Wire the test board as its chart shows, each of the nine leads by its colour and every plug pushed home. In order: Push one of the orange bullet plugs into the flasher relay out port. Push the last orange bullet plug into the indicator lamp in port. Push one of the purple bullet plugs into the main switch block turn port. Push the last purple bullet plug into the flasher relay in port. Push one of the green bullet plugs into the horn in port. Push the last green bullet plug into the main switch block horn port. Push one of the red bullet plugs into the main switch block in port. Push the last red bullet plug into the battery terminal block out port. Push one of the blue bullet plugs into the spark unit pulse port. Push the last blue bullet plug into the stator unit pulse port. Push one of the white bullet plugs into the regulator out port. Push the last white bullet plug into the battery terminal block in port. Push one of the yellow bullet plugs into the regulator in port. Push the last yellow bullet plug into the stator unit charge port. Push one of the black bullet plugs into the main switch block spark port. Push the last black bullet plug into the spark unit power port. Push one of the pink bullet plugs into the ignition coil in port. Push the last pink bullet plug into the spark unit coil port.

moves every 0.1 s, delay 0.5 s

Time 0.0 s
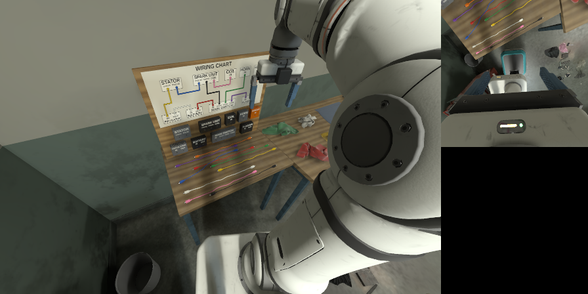C544 R540560357500600500600500508110e535515266

hold
B500500498
B500500493
B500500485
B500500474
R501500500 B500500463
B500500453
B500500443
B500500434
B500499424
R501500500 B500499414
B500500406
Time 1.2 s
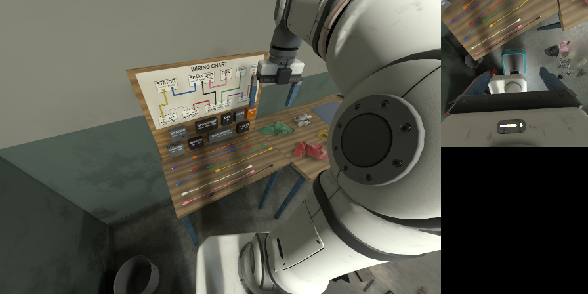C544 R540560357500600500600500508110e535515266

R501500500 B500499398
B499499393
R501500500500501500500 B500498386
B500498380
B500498377
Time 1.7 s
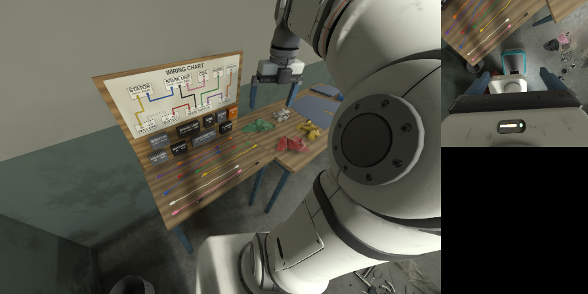C544 R540560357500600500600500508110e535515266

B501497374
B501496372
B498498371
B497498370
B500493376
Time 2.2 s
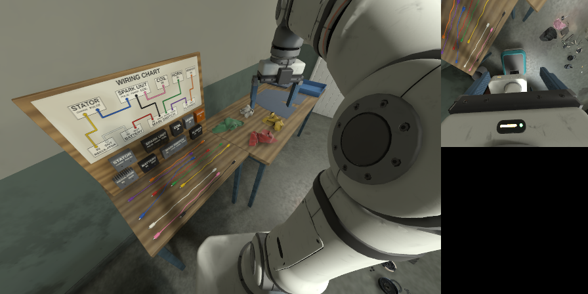C544 R540560357500600500600500507110e535515266

B501492380
B496497387
B496495388
B499489402
B496491404
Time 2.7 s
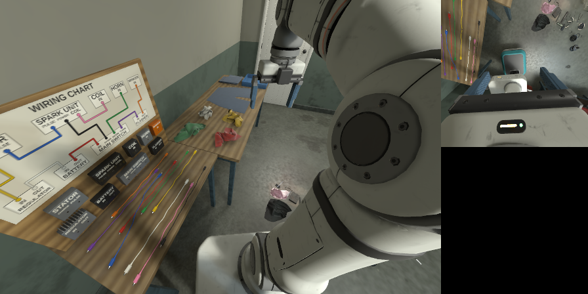C544 R541559358500600500600500507110e536515267

B495493405
B498488414
B500485424
B498489432
R493497494 B500488435
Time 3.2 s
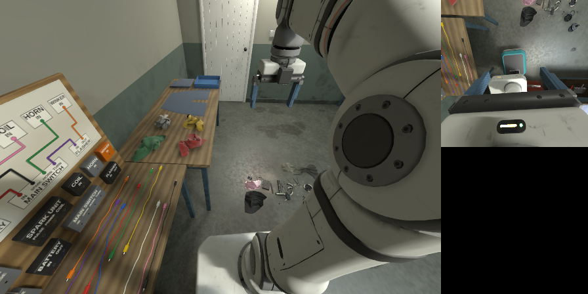C545 R540561357499600499600501507110e533515264

B501485448
B500486455
R499500500500499500500 B499486460
B500485468
B501485476
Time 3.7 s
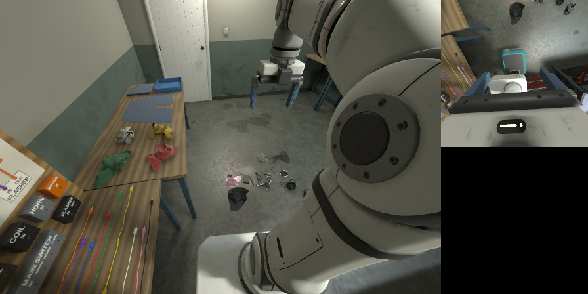C544 R540560357499600499600501507110e534515265

R502501502 B502485485
R497500499 B503485496
B506485507
B508485519
B509485534
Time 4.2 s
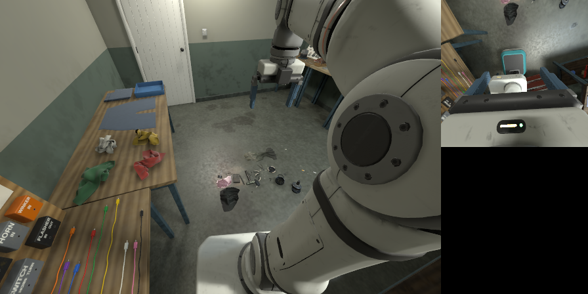C544 R540559358500600500600500508110e536515267

B510485550
R499499499 B512486563
B514487575
R498501502 B515487587
B516487600
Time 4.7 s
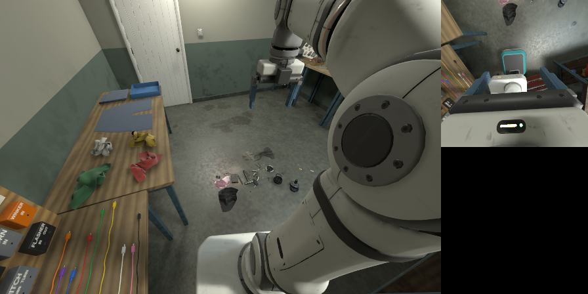C544 R540560357500600500600500508110e535515266

B518488610
R499500501500499500500 B518489620
B517489626
R501499498 B518490634
B519493637
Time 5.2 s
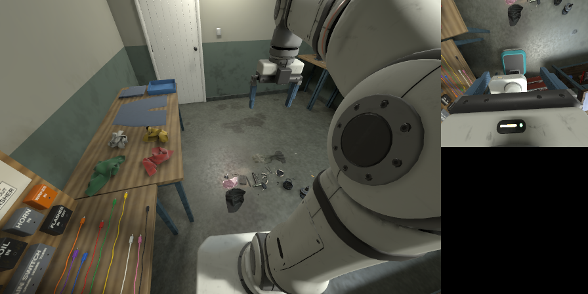C544 R540560357500600500600500508110e535515265

B519493641
B516491645
B519496644
B520500642
B516495637
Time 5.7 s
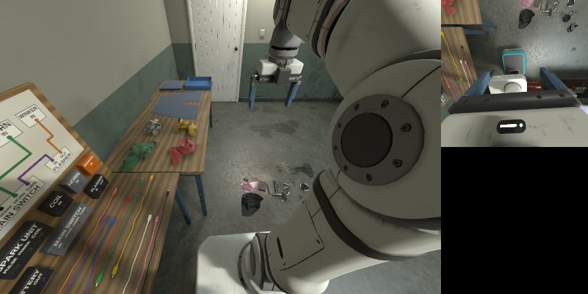C544 R539560358499600500600501509110e534515267

B515496637
B520503624
B518502618
B514496610
B516500608
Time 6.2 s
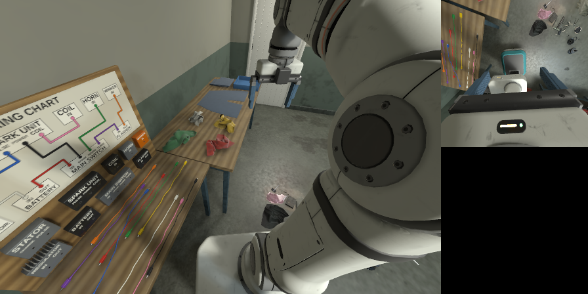C544 R539560357500600500600500509110e537514264

B516505598
B513501592
B512500588
B512505578
B510505572
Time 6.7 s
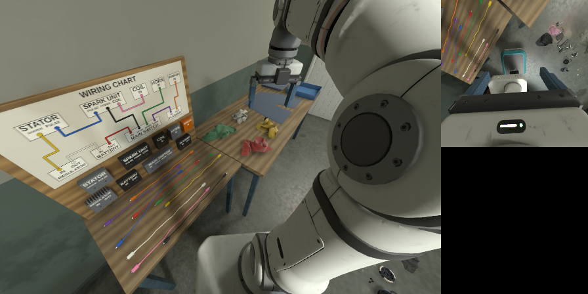C544 R539560358500600500600500509110e535515266

R496502504 B506502563
B507504554
B507507542
B505505532
R503500499500501500500 B503505524
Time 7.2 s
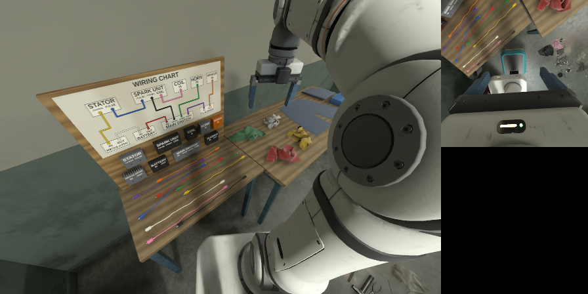C544 R539559358499600500600501509110e534515267

hold
hold
hold
hold
hold
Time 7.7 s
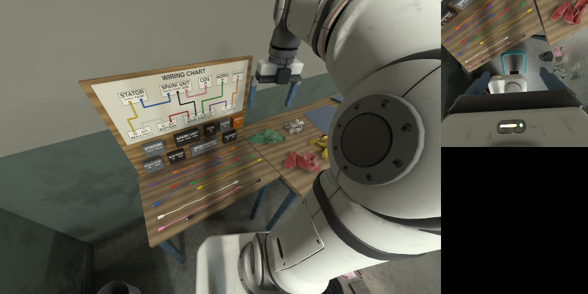C544 R540560357500600499600500509110e536515265

hold
hold
hold
hold
hold
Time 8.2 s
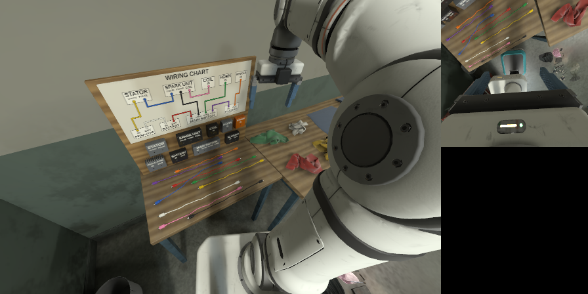C544 R540560358500600500600500508110e535515266

R499500502501500500460 B500500500
R495503509504500500500
R488507520507501500500
R481510531512502500500
R475512541516502501500
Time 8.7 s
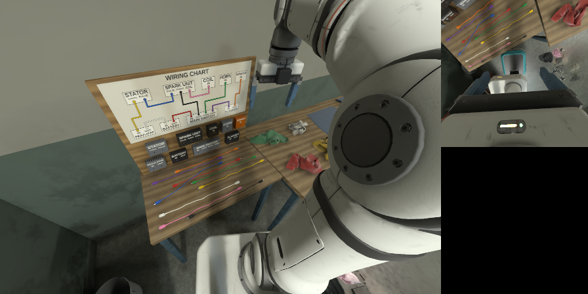C544 R540560358500600500600500508110e535515266

R472514547518502501500
R471515549519502501500
R471514549519502501500
R471514548519503501500
R472513547519503501500
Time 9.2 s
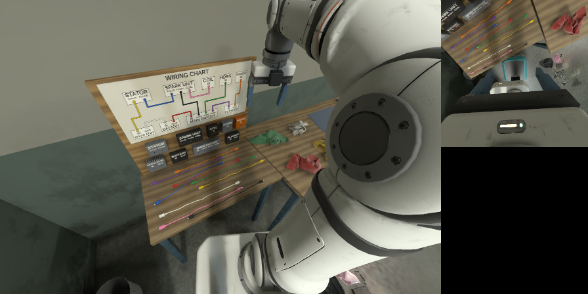C544 R535562365500600510600499506088e535515267

R474512543518502501500
R479508533514501501500
R486506523510501501500
R493502512
R498501504502500500500
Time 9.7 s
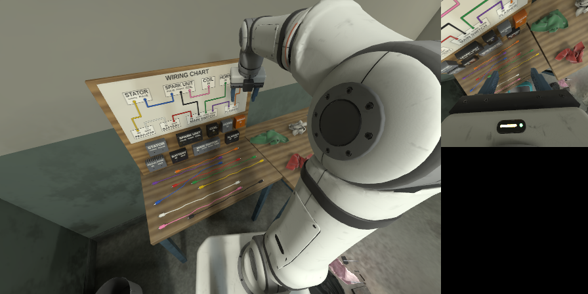C544 R521570389500592540600499502070e534515274

hold
hold
R500500500
R500503500e500503500
R500507500e500507500
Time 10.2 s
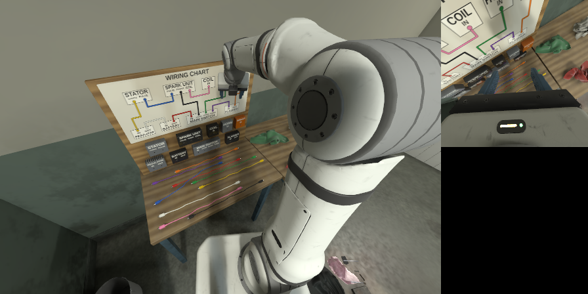C544 R511574404500581558600500499070e532516280

R500511500e500512499
R500514500e500516499
R500518500e500519499
R500521500e500521500
R500525500e500522500
R500527500e500522500
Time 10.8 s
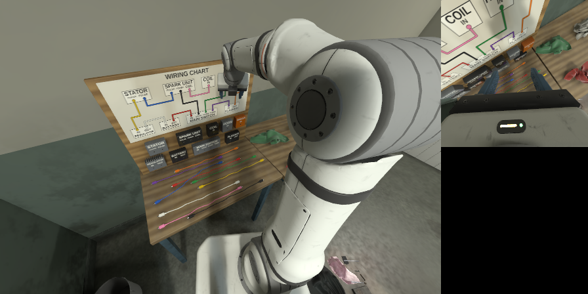C544 R511574405500581559600500499070e532515280

R500525500e500522500
R500524500e500522500
R500522500e500522499
R500522500e500522499
R500521500e500522499
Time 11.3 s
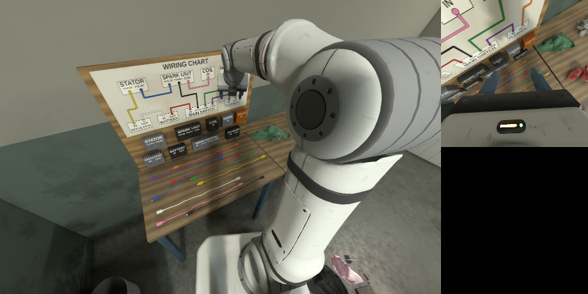C544 R511575405500581559600500499070e532515280

R500520499e500522499
R500521500e500522499
R500521500e500522500
R500523500e500522500
R500521500e500522499
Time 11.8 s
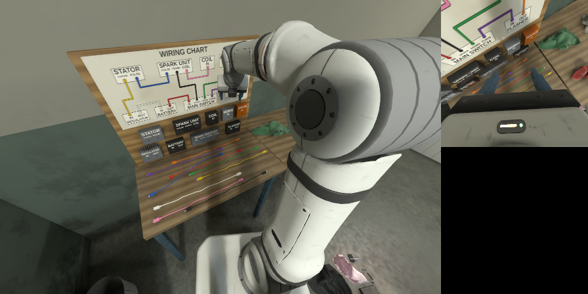C544 R511576405500581559600500499070e532515280

R500522500e500522500
R500522500e500522500
R500522500e500522499
R500522500e500522499
R500521500e500522499
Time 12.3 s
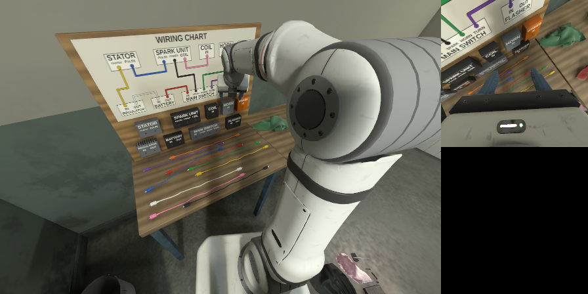C544 R511576405500581558600500499070e532515280

R500522500e500522499
R500521500e500522499
R500522500e500522499
R500521500e500522499
R500522500e500522499
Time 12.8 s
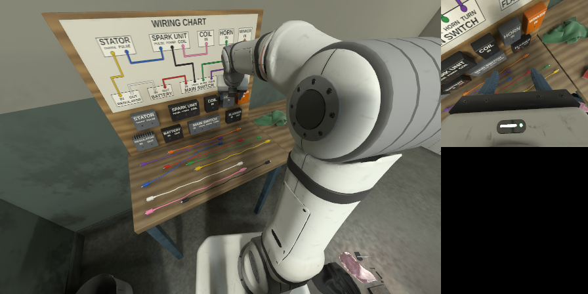C544 R511576405500581559600500499070e532515280

R500522500e500522499
R500522500e500522499
R500522500e500522499
R500521500e500522499
R500522500e500522499
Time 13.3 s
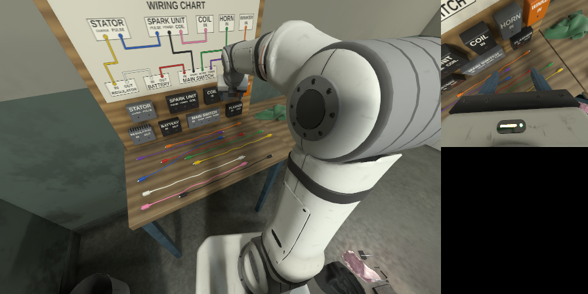C544 R511575405500581559600500499070e532515280

R500522500e500522499
R500522500e500522499
R500522500e500522499
R500521500e500522499
R501519500e500522499
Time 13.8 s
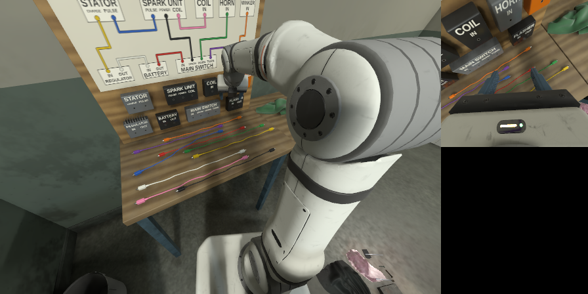C544 R511575405500581559600500499070e532515280

R500515500e500522498
R500511499e500516499
R500507499e500509499
R500503500
hold
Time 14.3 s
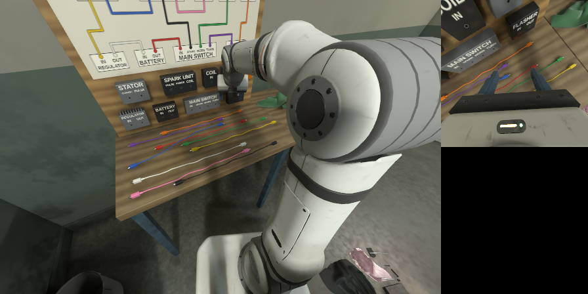C544 R511575405500581559600500499070e532515280

hold
hold
R502505505501504500461
R504510512502508499500
R506516519503513499500
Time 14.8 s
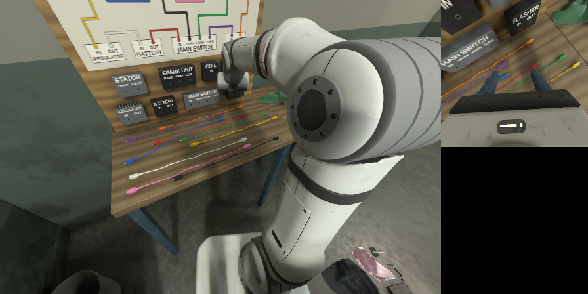C544 R511574405500581559600500499070e532516280

R507519523504517499500
R509521526505519499500
R509521527505519498500
R509521526505520498500
R509521526505520498500
R511524527504518499500
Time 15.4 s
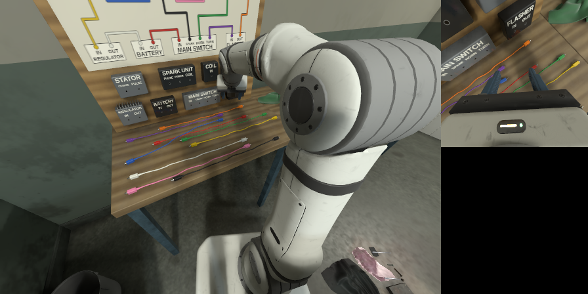C544 R513577409507580560599499489057e530517285

R512525527504515499500
R512522522503509499500
R510517516501504499500
R506509508
R502503503
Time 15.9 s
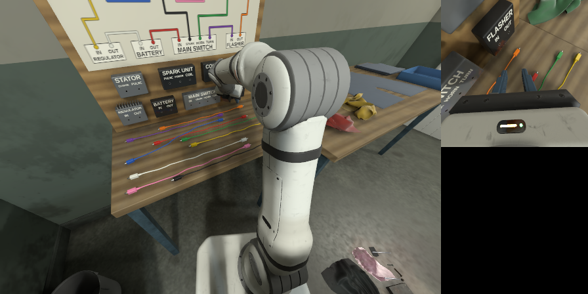C544 R517588422531574560589499455031e525522301

hold
hold
R503503508500499500500
R506506516500498500500
R510511520500498500500
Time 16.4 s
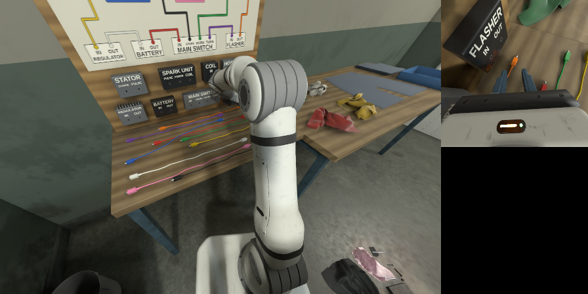C544 R522598432540572557582500442031e522528313

R511513517501498500500
R511513511
R509512507
R507510503
R505508502
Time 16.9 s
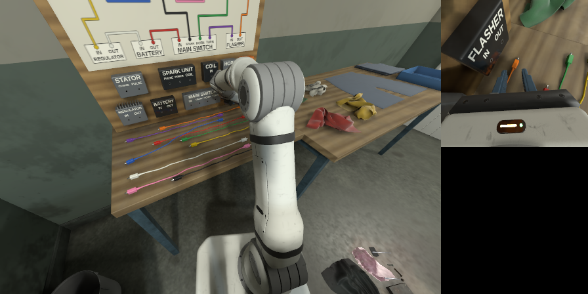C544 R524599436539572557583499444031e522529316

R502505500
R501503500
hold
hold
R501503500499500500469
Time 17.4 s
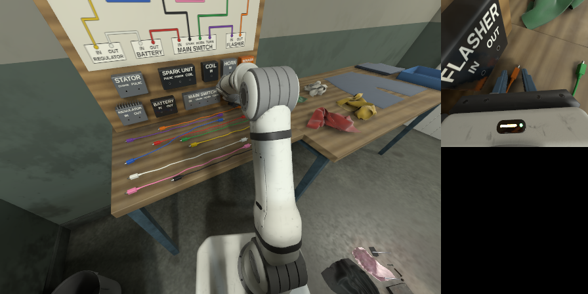C544 R528606441538572558584500445031e524532321

hold
hold
R501503500
hold
hold
R499498499
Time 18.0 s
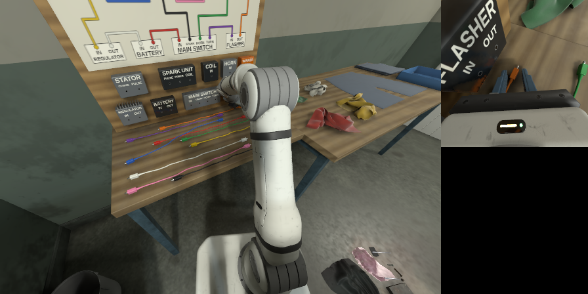C544 R529606442538571559584500445028e524533322

R495489497
R494477495500496500500
R496468492500489500500
R502469492500484501500
R506475492500482501500
R508482493500481500500
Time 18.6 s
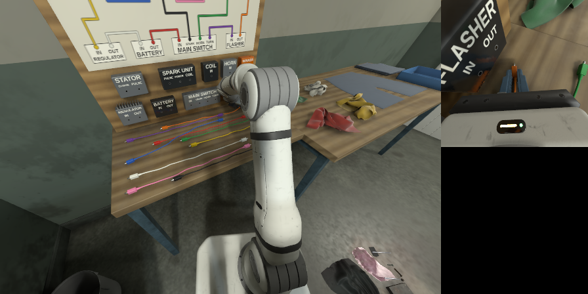C544 R529606441538572558584500445011e524533321

R508485493501481500500
R508488494501481500500
R508492494500482500500
R508496494500482500500
R507498494500481500500
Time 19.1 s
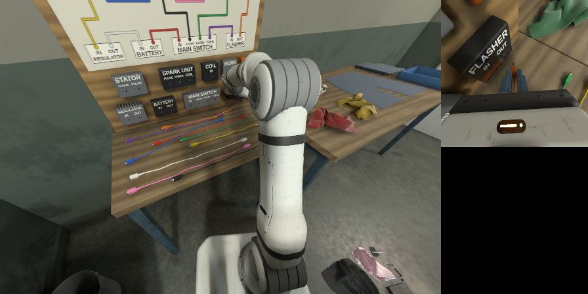C544 R528593438526572565593500463011e528526312

R507501494500481499500
R506504495500481499500
R505505496500481500500
R505505497501481501500
R503505501501481500500
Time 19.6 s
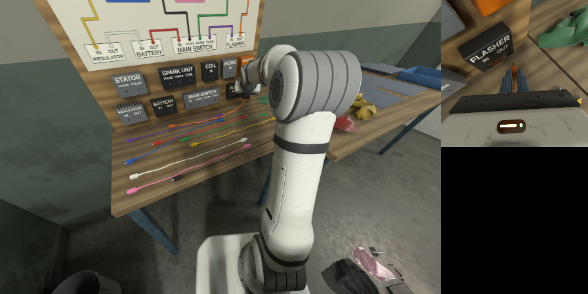C544 R532588435503571570600501495011e534522304

R499505508501482500500
R495505514500487500500
R492504517500493500500
R493502513
R496501507
